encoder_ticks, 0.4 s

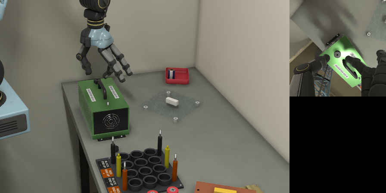R joints -10 17 7 129 -4 34 76, 519 138 162, 0 0 -100, 57 -82 0, 47, tips 0 -37 175, 30 117 163, 0 34 178, -30 117 163. Torso joints 541. Base. Camera -179 -1329 922, 46 75 -47, 86 -52 2
1932,2238,2131,3520,2005,2434,2909,47,0,-37,175,30,117,163,0,34,178,-30,117,163,541,0,0,2048

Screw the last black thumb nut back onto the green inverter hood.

2006,2161,2138,3541,2023,2488,2710,47,0,-36,175,30,124,158,0,34,178,-30,124,158,540,0,0,2048
